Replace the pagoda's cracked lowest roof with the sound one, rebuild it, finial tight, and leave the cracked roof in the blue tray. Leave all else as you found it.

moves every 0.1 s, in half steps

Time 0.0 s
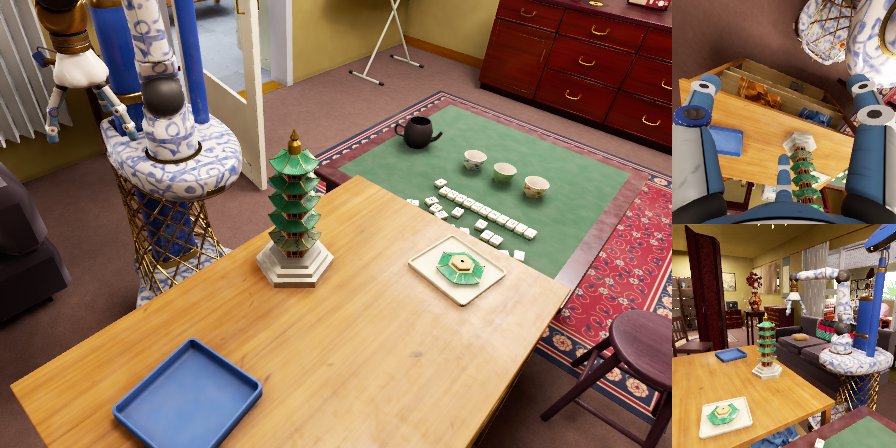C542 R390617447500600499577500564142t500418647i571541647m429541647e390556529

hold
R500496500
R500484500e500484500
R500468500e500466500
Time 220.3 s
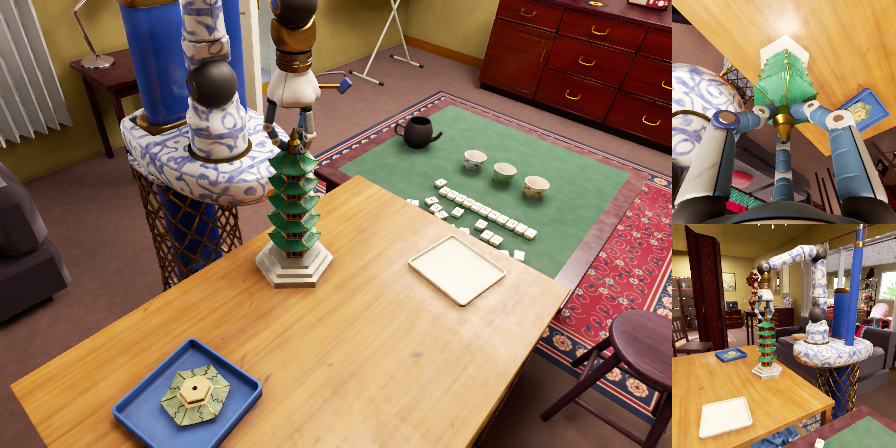C542 R488614433500600500462500407019t500483646i515508646m484508646e438529494

R498500499500610500500
R498500499500608500500
R500500500500608500500
R500498500500608500500
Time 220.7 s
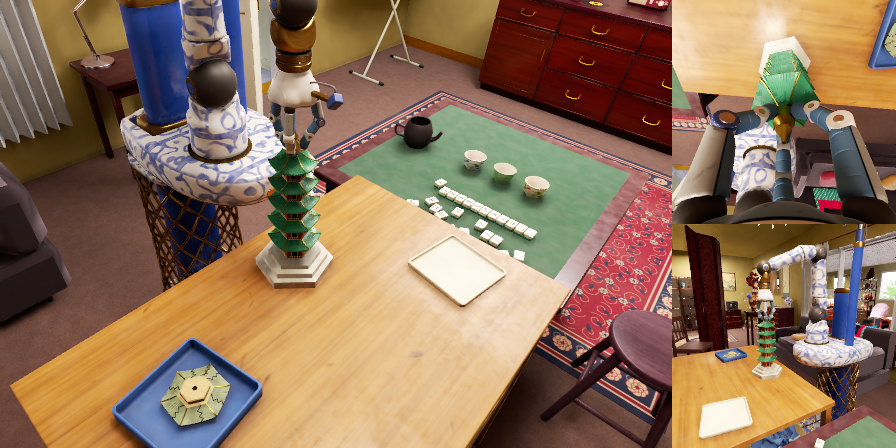C542 R488614433500600500405500470019t500483646i515509646m484508646e438529494

R500500500500610500500
R501500498500608500500
R500498500500606500500
R500500500500586500500
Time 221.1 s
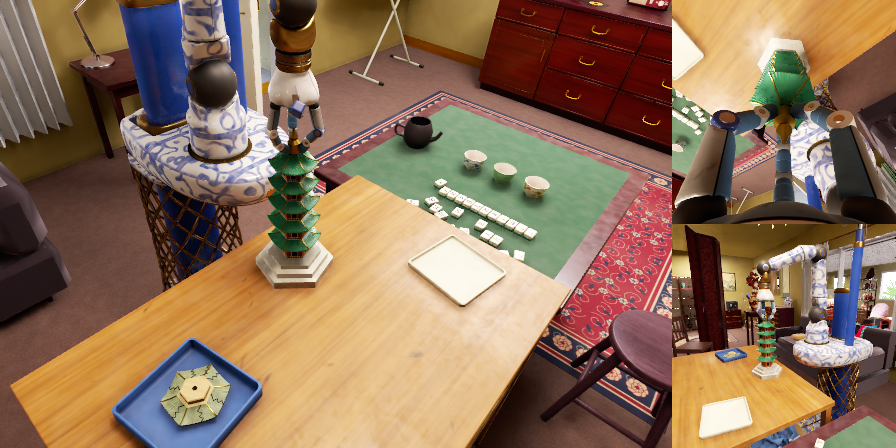C542 R488614433501600500410500544019t500483645i515509646m484509646e438529494

R500500500500560500500
R500498500500530500500i490496496m511494495
R500498500500510500500
hold
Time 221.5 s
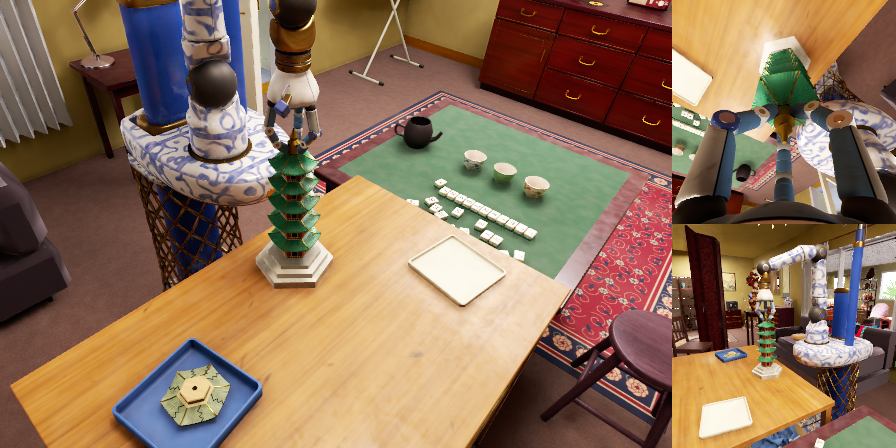C542 R488614433501600500421500561019t500483645i516509646m484509646e438529494

hold
R500500500500498500500t500504499i495498498m506497498
R500500500500494500500t500501500i499500500m501500500
R500500500500480500500t500499500i501501500m499500500
R498500499500460500500t500498500i501501500m499501500
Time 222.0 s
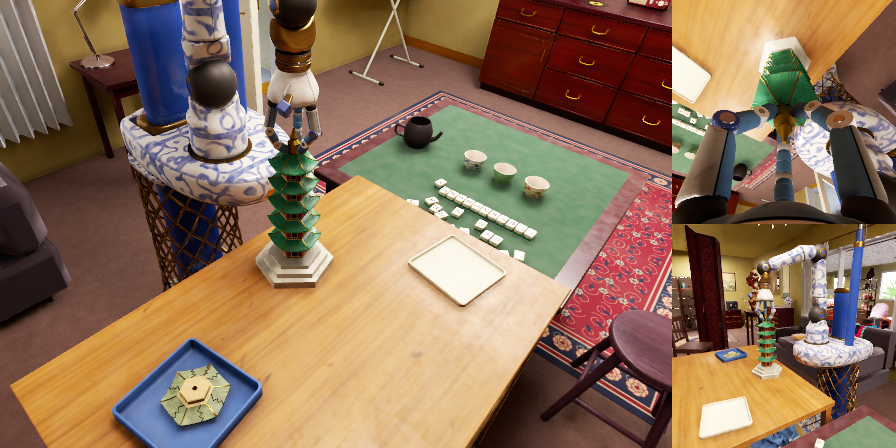C542 R488614433501600500417500556022t500482646i516510646m483509647e439529494

R497500501500432500500t500498500i502501500m498501500
R497500501498408499500t500497500i503501500m498502500
R499498502498396499500t500496499i503502500m497502499
R500498500500392500500
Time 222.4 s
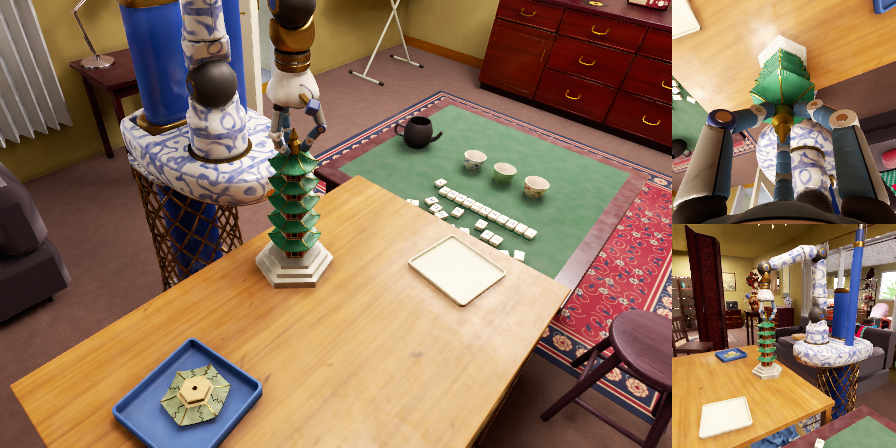C542 R487614433501600500400501499028t500479646i519511646m481511647e438529495

R501500498500390500500t500498500i502501500m498501500
R501500498500392500500t500499501
R500500500500392500500t500499501
R499500502500392500500i501501500m499501500
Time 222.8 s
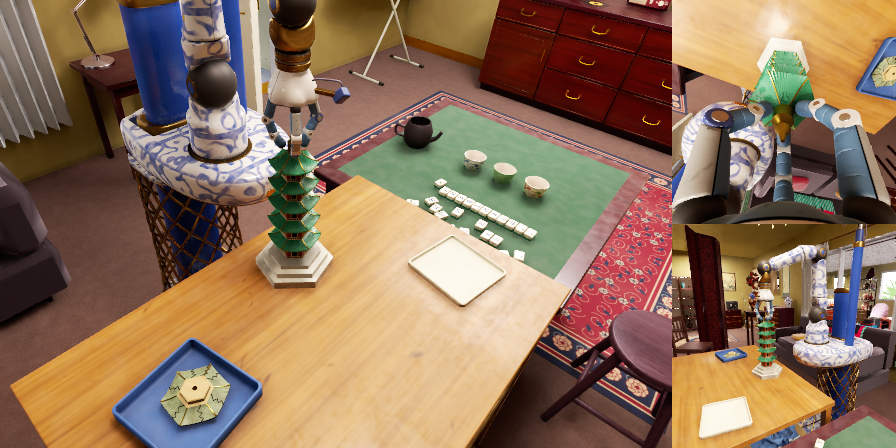C542 R488614433500600500430500429032t500476646i521512646m479512647e438529494

R500500500500392500500t500499500
R500498500500392500500
R500498500500392500500
R500500500500390500500
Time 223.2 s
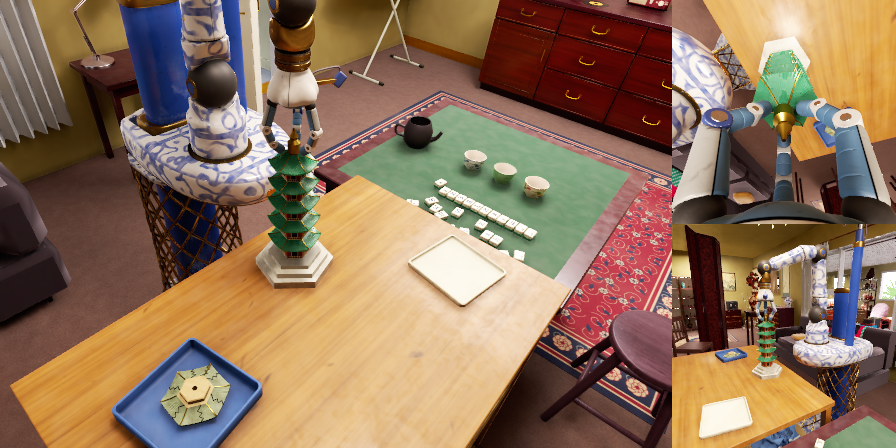C542 R488614433501600499500499400034t500475646i521513646m478513646e438529494

R500500500500390500500
R500500500500392500500
R500500500500392500500
R500500500500392500500
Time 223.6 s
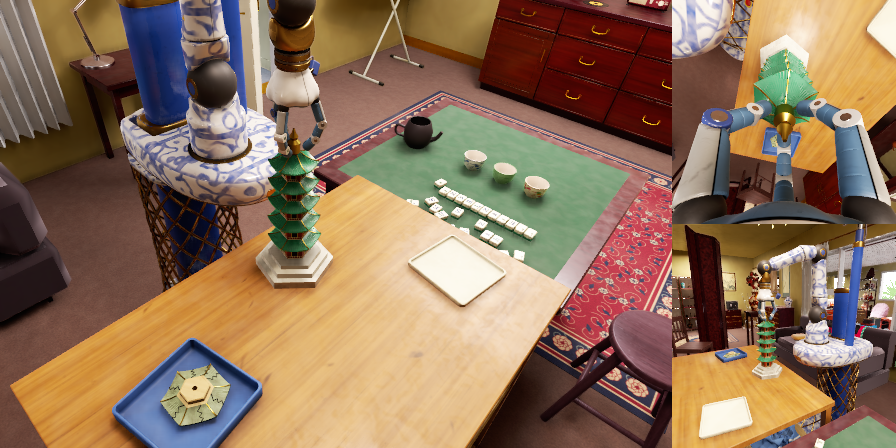C542 R488614433501600500570499429034t500475646i521513646m478513646e437529494

R502498501500392500500
R503498499500392500500
R500500500500390500500
R500500500500392500500
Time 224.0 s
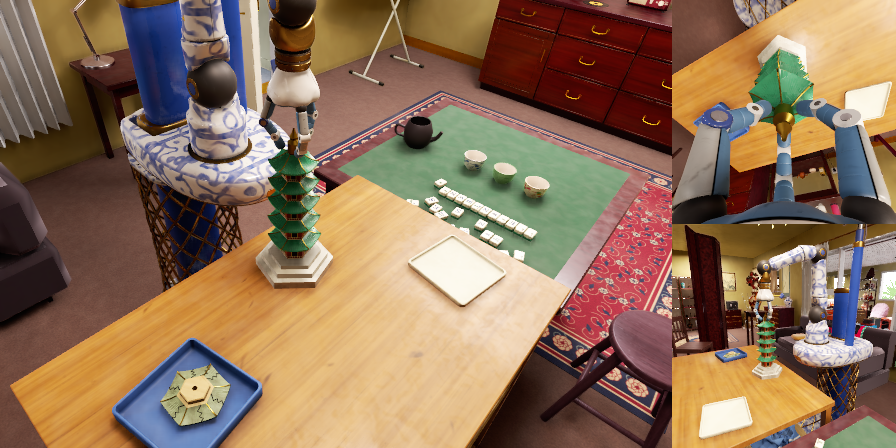C542 R488614433501600500600499499034t500475646i521513646m478513646e438529494

R500500500500392500500
R500500500500392500500
R500500500500392500500
R500498500498392499500
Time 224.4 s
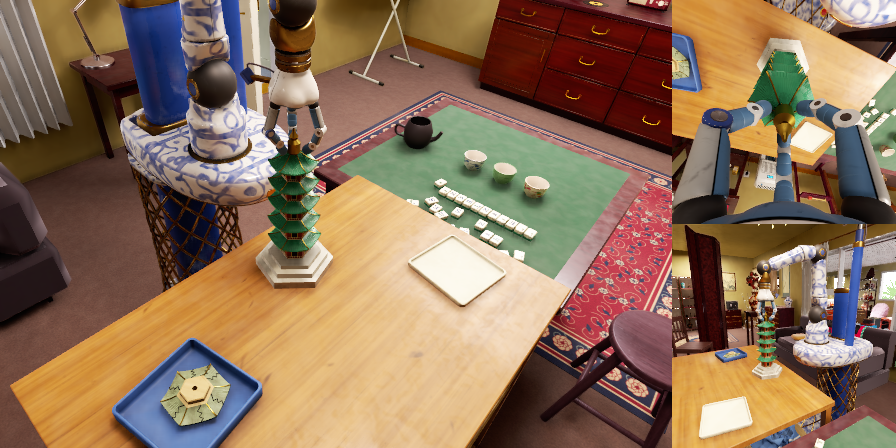C542 R488614433501600501572499569034t500475646i521513646m478513646e438529494

R500498500498390499500
R500498500500392500500
R500500500500390500500
R500500500500396500500t500502500i498499500m502499500
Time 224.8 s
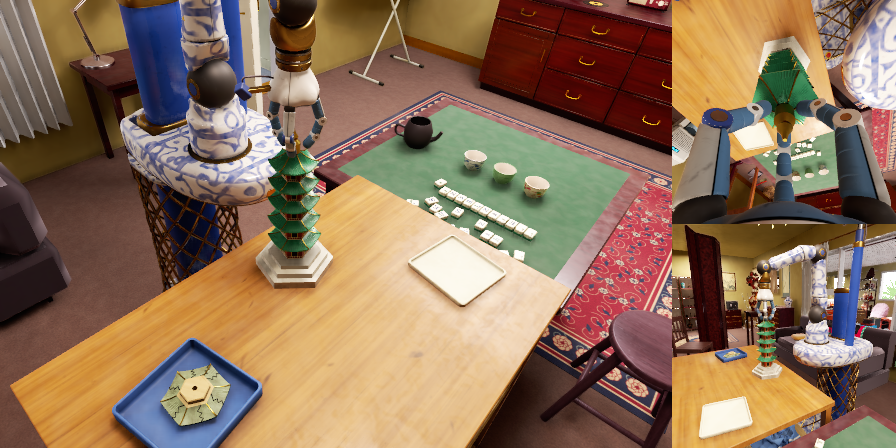C542 R488614433501600500502500600034t500475646i521513646m478513646e438529493

R500500500500418500500t500504500i496498500m504498500
R500500500500444500500t500504500
R500500500498470499500t500504500i496497500m504498500
R500498500498486499500t500504500i496497500m504498500
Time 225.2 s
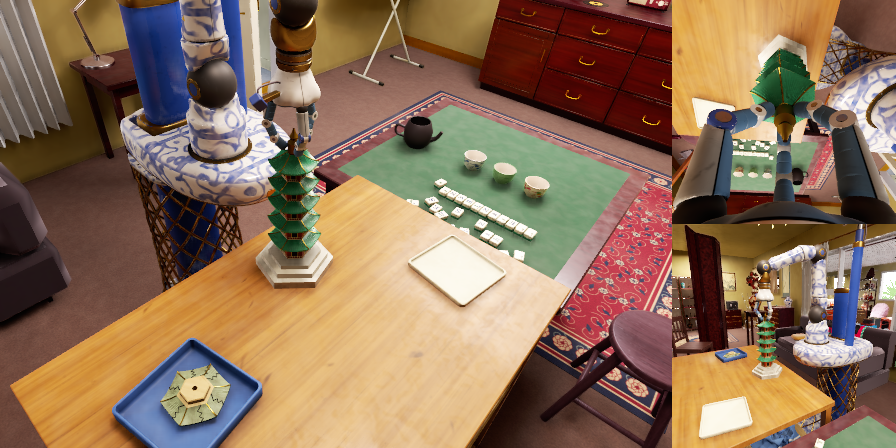C542 R488614433500600500459500591026t500480646i518511646m482511646e437529493

R500498500500496500500t500504500i496497500m504498500
R500500500t500502500i500499500m504497500
Ri498499499m502499499
Rt500504498i493496497m505497497
R500500500500504500500t500506497i490495495m507496496
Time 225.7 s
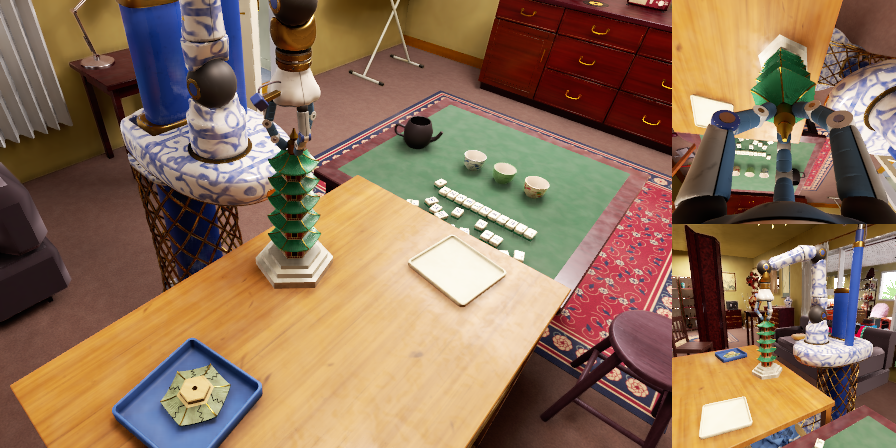C542 R488614433501600500457500590021t500482647i517509647m484509647e437529494

R500500500500520500500i491495496
R500500500500540500500
R500498500500570500500
R500498500500594500500
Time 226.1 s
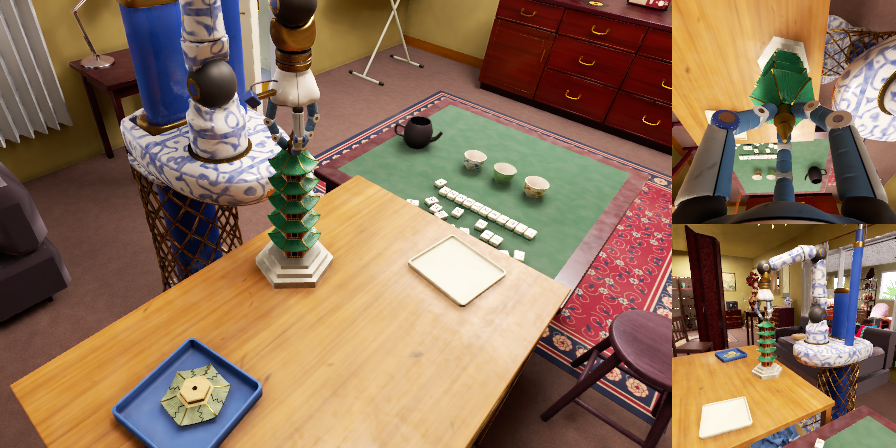C542 R488614433501600500484500599020t500482646i516509647m485509646e437529494

R500500500500606500500m507495497
R500500500500608500500t500507497i490495495m508495496
R500498500500608500500i489495495m509494496
R500498500500608500500t500508496i488494494m509494495
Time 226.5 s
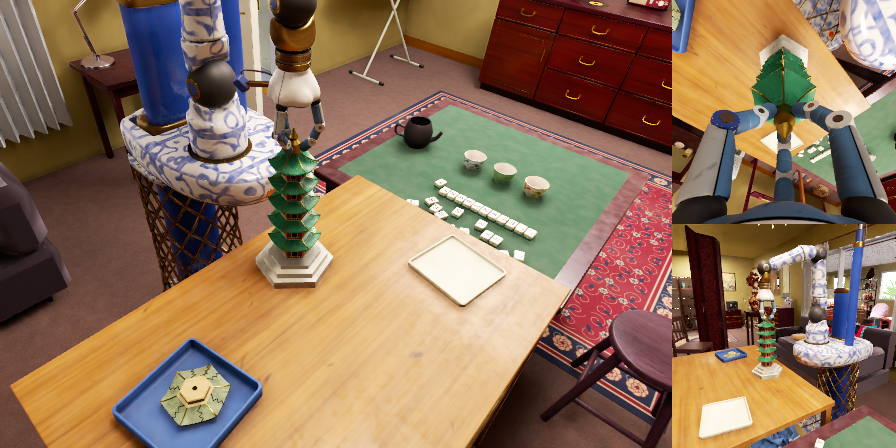C542 R488614433501600500557500582020t500482646i516509646m485509646e437529494

R500500500502608501500
R500500500502610501500t500508497
R500498500500610500500
R500498500500608500500
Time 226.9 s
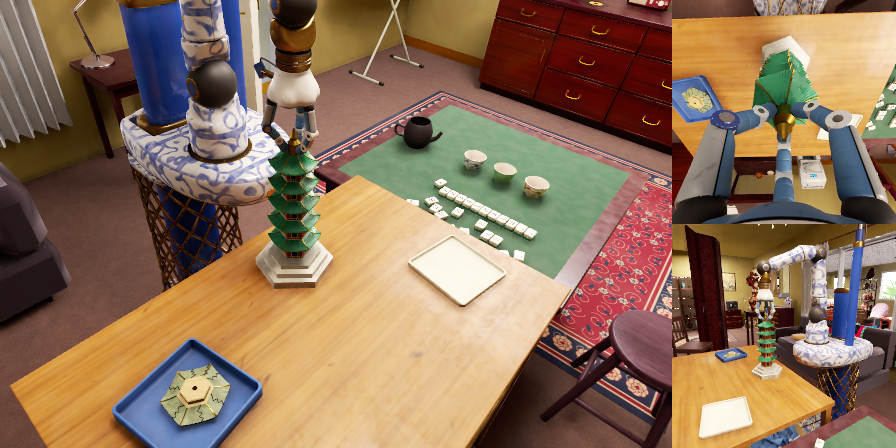C542 R488614433500600500598500518019t500482646i516508646m485509646e438529494

R500498500500610500500
R500500500500608500500
R500500500500608500500
R500498500500608500500
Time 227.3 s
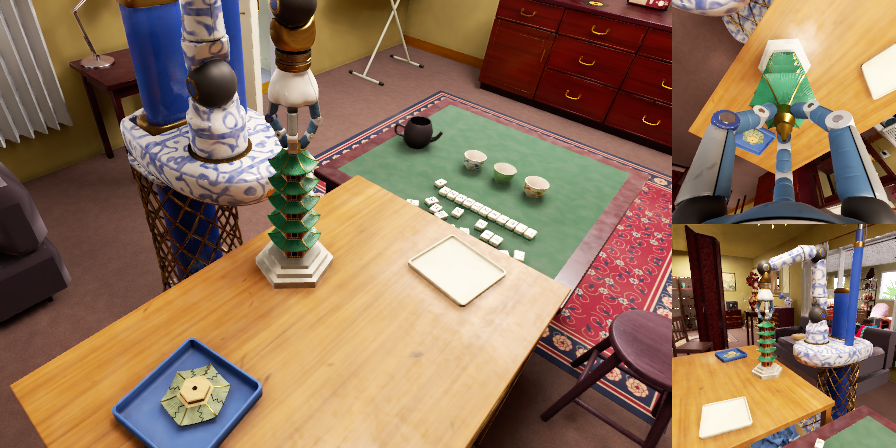C542 R488614433500600500583500444019t500482646i516508646m485509646e438529494

R500498500500608500500
R500500500500608500500
R500500500500610500500
R500498500500608500500
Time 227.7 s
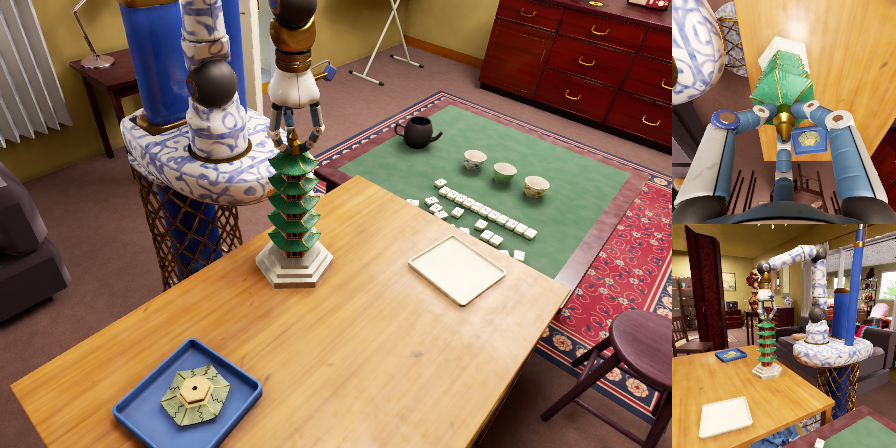C542 R488614433500600500519500402019t500482646i516508646m485509646e438529494

R500498500500608500500
R499500497498608499500
R499500497498610499500
R498498499500610500500
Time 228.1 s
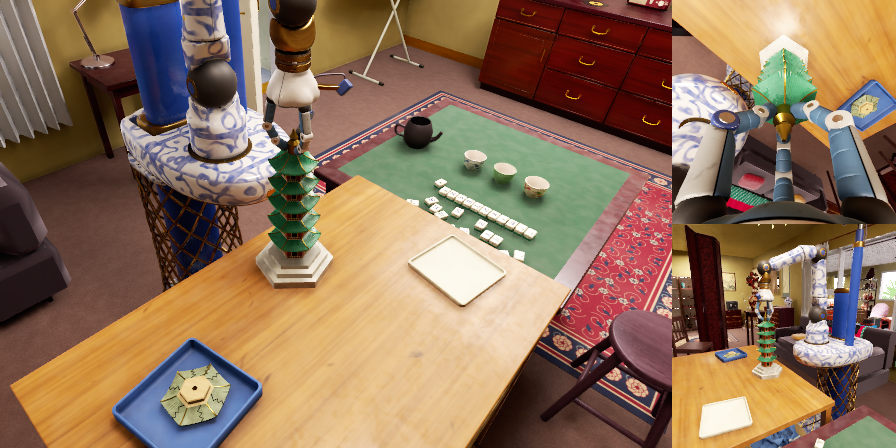C542 R488614433501600500453500412019t500482646i515508646m485508646e438529494

R498500499500608500500
R498500499500608500500
R498500499500608500500i489495495
R498500499500608500500
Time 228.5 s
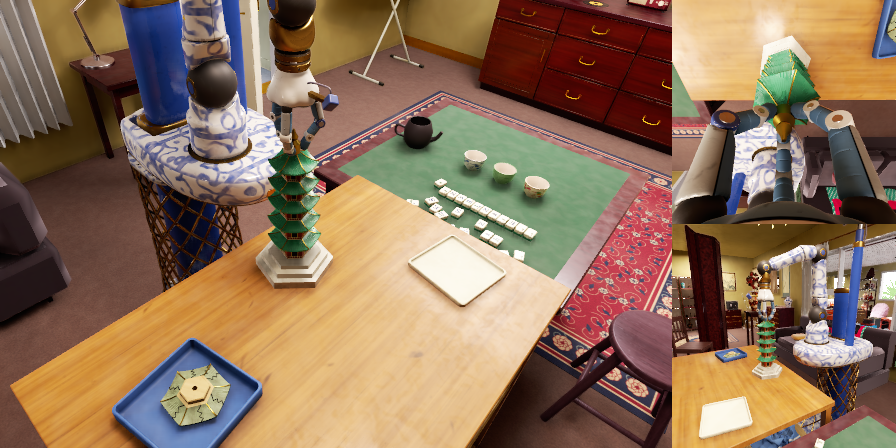C542 R488614433501600500402501480019t500482646i515508646m485508646e438529494

R498500499499608502500
R498500499499604502500
R498500499500584500500
R498500499500560500500
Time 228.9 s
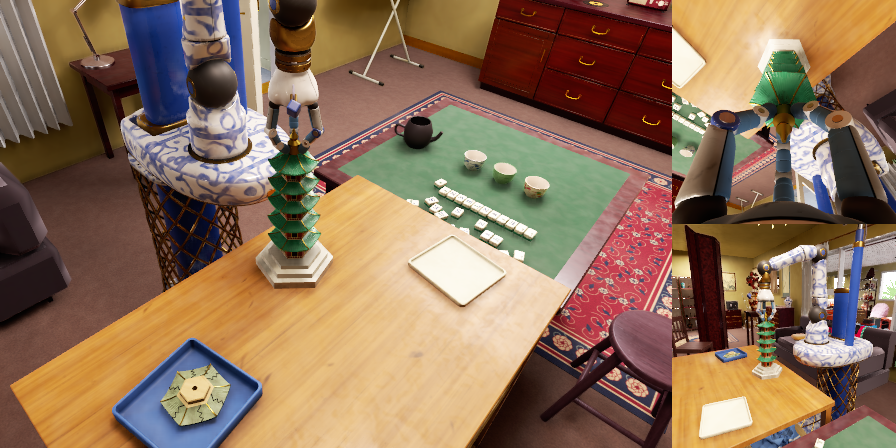C542 R488614433501600500413501549019t500482646i515508646m485508646e438529495

R498500499502532501500
hold
hold
Rt500507497i493496497m508496497
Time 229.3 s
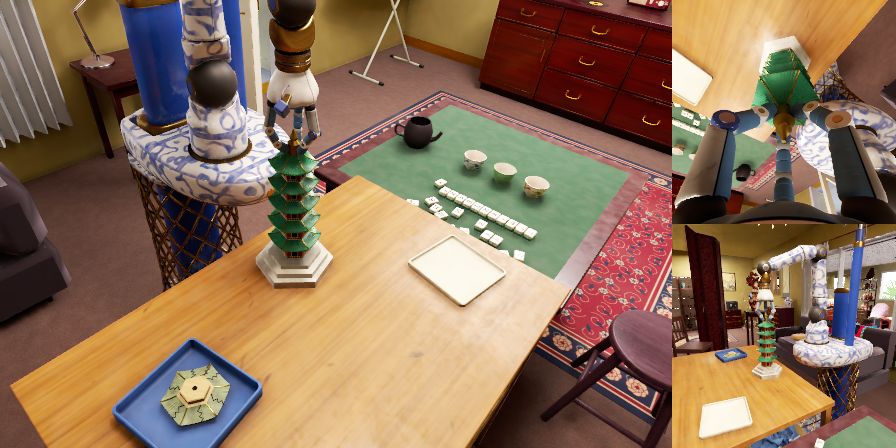C542 R488614433501600500421501561019t500482646i515508646m484508646e438529494

R498498499500492500500t500502499i497499499m503499499
R500498500500478500500t500499500i501500500m499500500
R500500500500460500500t500499500i501500500m499501500
R500500500500432500500t500498500i502500500m499501500
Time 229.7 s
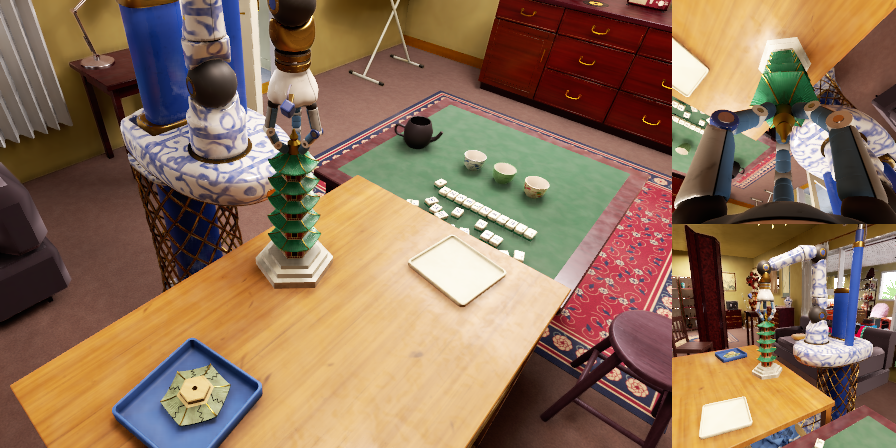C542 R488614433501600500412501548022t500481647i516510647m483508647e438529494

R501500498500408500500t500497500i502501500m499502500
R501500498498394499500t500495500i505503500m496503500
R500500500498392499500
R499498502500392500500m497502500
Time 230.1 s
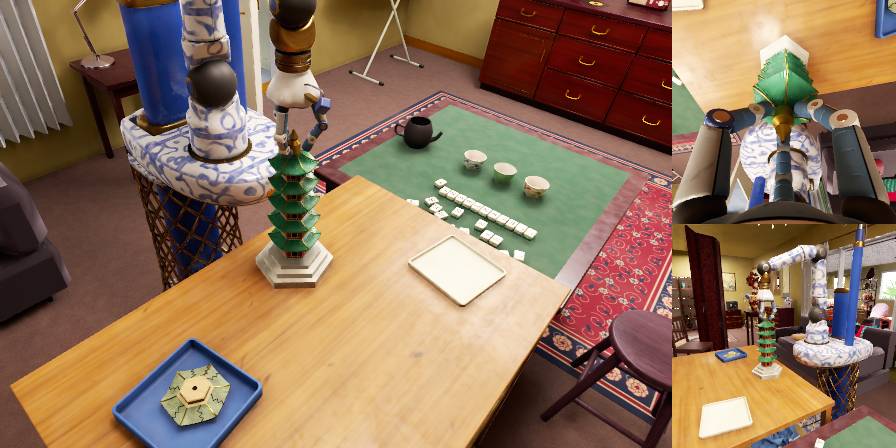C542 R488614433501600500402501479031t500476647i520512647m480511647e438529494

R500498500500392500500
R501500498500390500500
R500500500500392500500m500501500
R500500500500392500500
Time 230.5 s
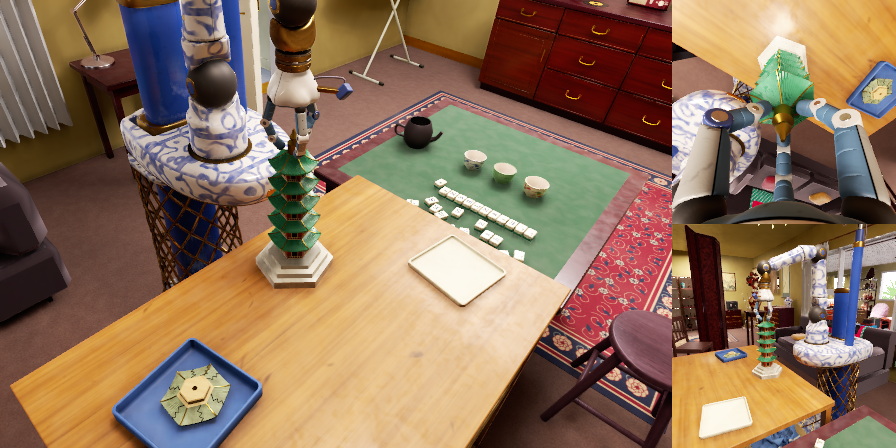C542 R488614433501600500445500417034t500475647i522513647m478512647e438529494

R500498500500392500500
R500498500500390500500
R500500500500392500500
R500500500500392500500
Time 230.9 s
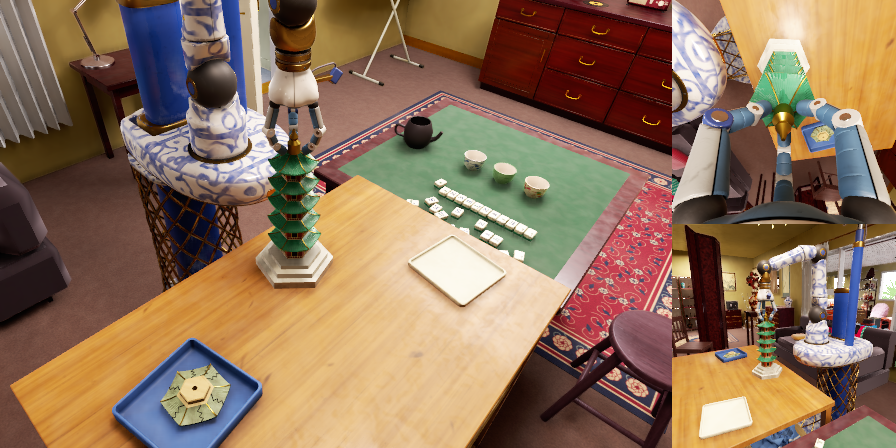C542 R488614433501600500519500402034t500475647i522513647m479513647e438529494

R500500500500390500500
R500500500500390500500
R500500500500392500500
R500498500500392500500
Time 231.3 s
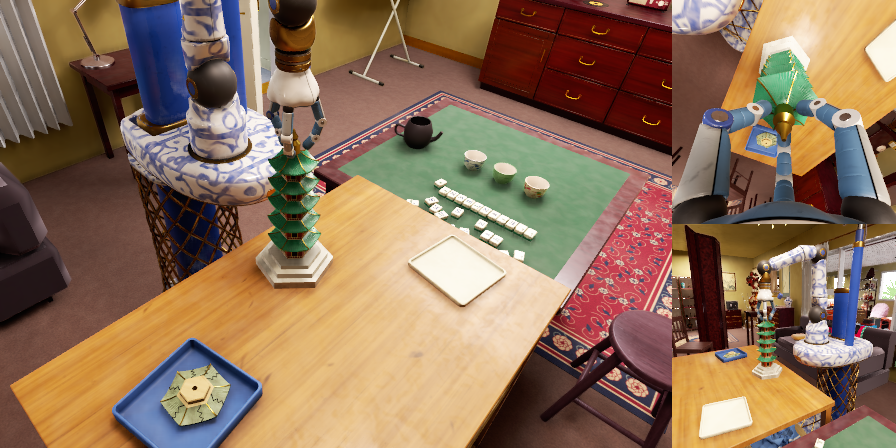C542 R488614433501600500583499444034t500475647i522513647m479513647e438529494

R500498500500392500500
R500500500500392500500
R500500500500392500500
R500500500500392500500
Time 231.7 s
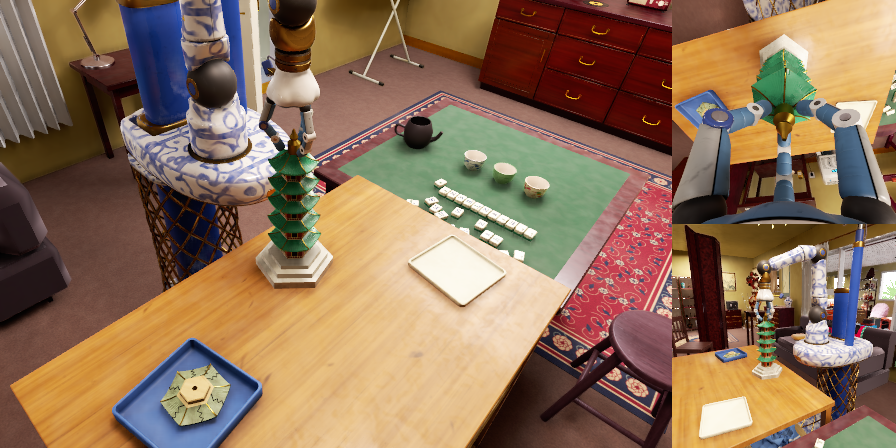C542 R488614433501600500598499518034t500475647i522513647m479513647e438529494

R500498500500392500500
R500500500500390500500
R500500500500392500500
R500500500500392500500
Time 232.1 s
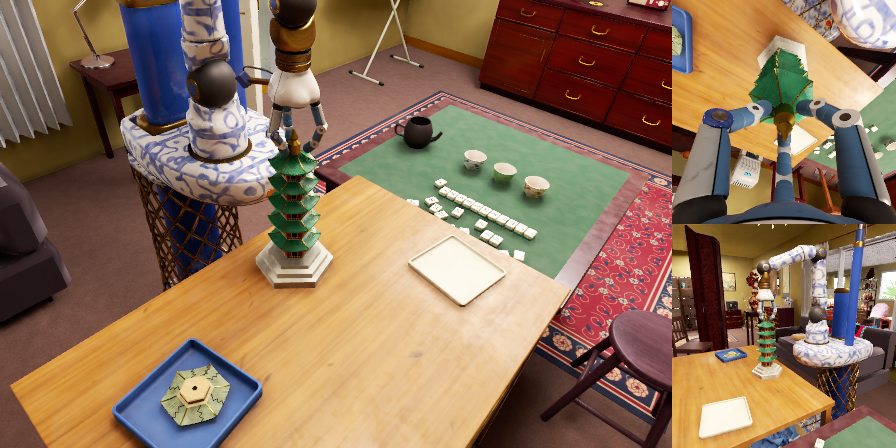C542 R488614433501600500557499582034t500475647i522513647m479513647e438529494

R500498500498392499500
R500500500498392499500
R500500500500396500500t500503500i497498500m503498500
R500500500500416500500t500505500i495497500m504497500
